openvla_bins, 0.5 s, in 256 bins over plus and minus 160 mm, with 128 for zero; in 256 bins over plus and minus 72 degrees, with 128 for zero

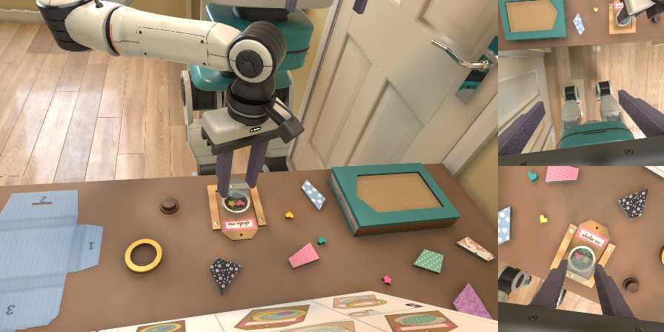R -22 33 594, -13 68 72, -87 27 -41, 47. L 140 -293 585, -13 69 71, -96 11 -28, 128. Camera 509, 13 -69 -71

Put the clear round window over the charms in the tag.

128 145 141 128 128 128 86 128 128 128 128 128 128 255
